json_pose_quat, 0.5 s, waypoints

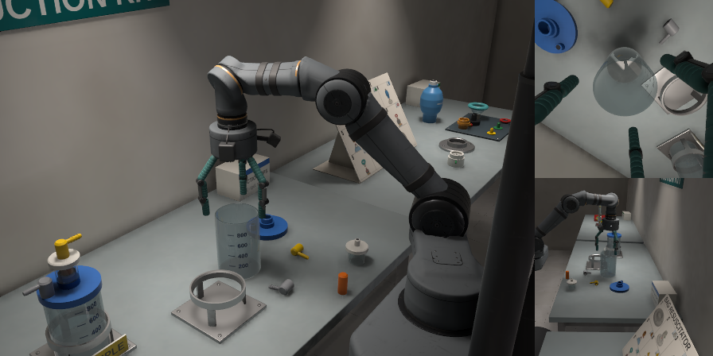R 548 -18 162, -1 0 -100, -100 2 1, 128. Camera -172 782 740, 56 -71 -42, -79 -61 -2
{"arm": {"position": [0.548, -0.018, 0.162], "rotation": [0.004, 0.702, -0.713, -0.002], "gripper": 0.128}}

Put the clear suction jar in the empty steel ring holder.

{"arm": {"position": [0.547, -0.017, 0.128], "rotation": [0.004, 0.702, -0.712, -0.004], "gripper": 0.111}}
